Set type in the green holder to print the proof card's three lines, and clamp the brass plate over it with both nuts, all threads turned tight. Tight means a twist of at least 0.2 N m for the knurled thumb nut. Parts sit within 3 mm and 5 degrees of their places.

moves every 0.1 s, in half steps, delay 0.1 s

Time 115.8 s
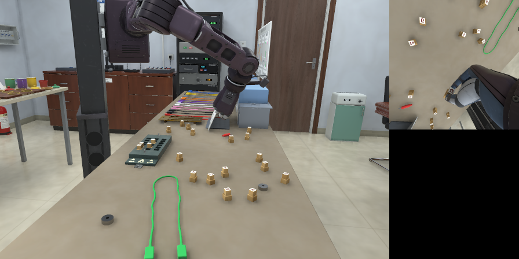C516 R525549473499553585456576452003t513527605i513549606m505537557r492535551l482534546e478478430

R481484471473550500500
R476486457466560504500
R474490451461564508500
R474494451460566513500e465482492
R472496452460566515500
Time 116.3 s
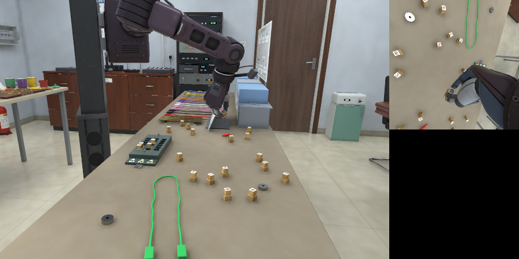C516 R521547463530572563434563459003t513527605i513549606m505537557r492535551l482534546e465477426

R471498454460568521500
R471502456461568525500
R472504458463568528500
R473506459468568530500
R475506464472570531500
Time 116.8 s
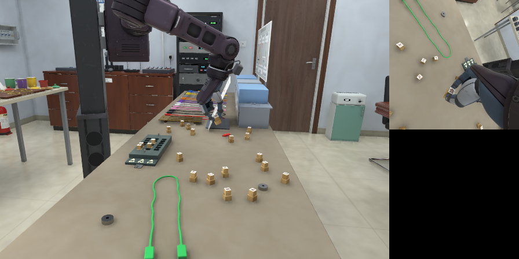C516 R514548450536592517409539487003t513527605i513549606m505537557r492535551l482534546e463473426

R473506468475570534500e542472510
R471508472480570535500t499507498e547464516
R470510473484570536500e547474516
R471510475487572536500e540482514
R470512479492572535500e532494511
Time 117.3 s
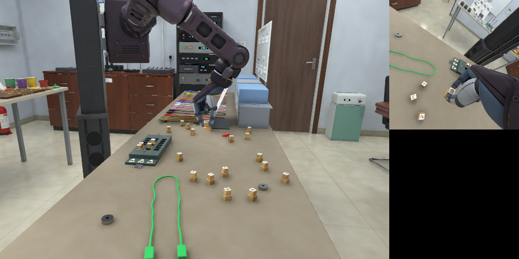C516 R507550442509599487408514537003t511527604i513549606m505537557r492535551l482534546e472467428

R467512482496574534500e524502508
R465512486500576530500e511506503
R462514489503578527500e503510500
R462514494505578523500e499506499
R462516500505578520500t502507498
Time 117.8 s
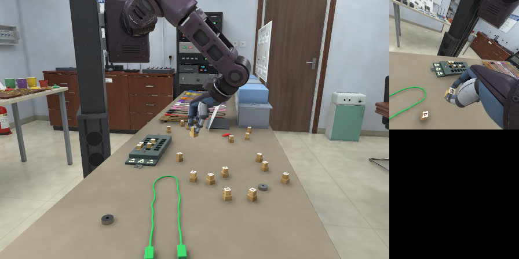C516 R498553438476597491446494584003t511527604i513549606m505537557r492535551l482534546e477467430

R459516505506580516500
R457518515508580512500
R455516522505580509500
R456516529503580506500
R456516535500580503500
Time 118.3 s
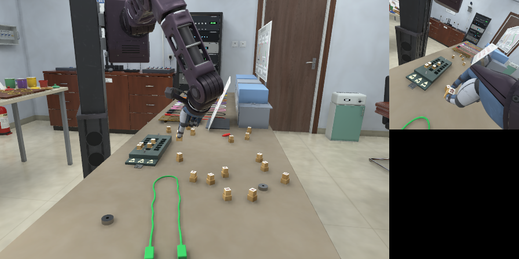C516 R488557441467593516510487599003t512527604i513549606m505537557r492535551l482534546e475465429

R456516541499578501500
R457516545497576500500
R460516548494572500500
R463518551493568501500
R465516554491564502500
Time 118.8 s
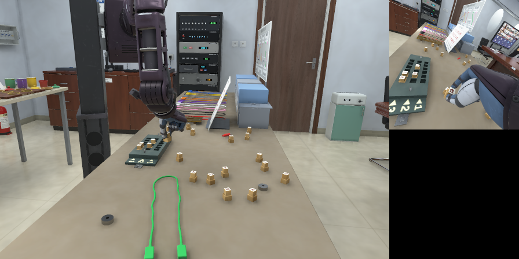C516 R478561451481593531566489574003t512527604i513550606m505537557r492535551l482534546e470459429

R470514555491560502500
R471514554491556502500
R472514556493554504500
R474516560494556505500e513546496
R476518560494558505500e541566500
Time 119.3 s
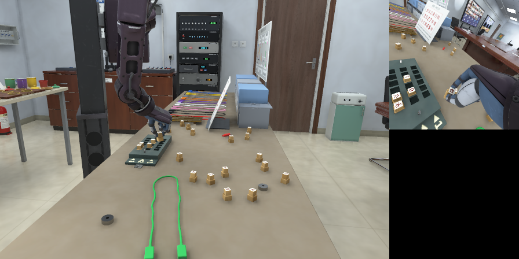C516 R471565464494595531593495535003t512527604i513550606m505537557r492535551l482534546e464461427

R476522560494560505500e554598505
R477526557494560505500
R481534542497552503500
R488540525500538500500
R495538510501520499500e501564513
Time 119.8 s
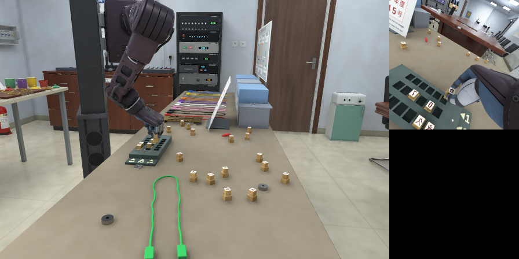C516 R466571476504596529600499490003t512527604i513550606m505537557r492535551l482534546e473483429

R500532506
R501518501
hold
hold
hold
hold
